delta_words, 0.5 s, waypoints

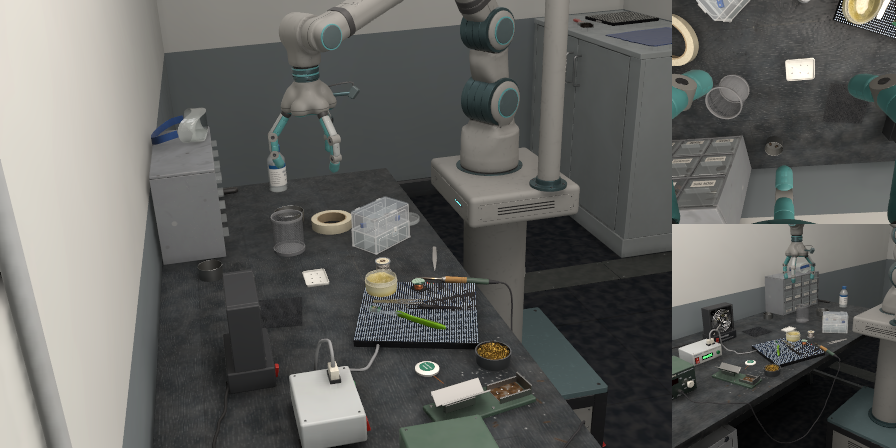R -86 556 1672, 2 100 0, -41 1 -91, 141, tips 0 -85 179, 67 39 179, -67 39 179. Camera 849, -2 40 92, 100 6 0

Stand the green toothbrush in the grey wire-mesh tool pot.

R right 31 down 25 near 53 cw 36 tipright 1 close 37t500517500i481489500m519489500
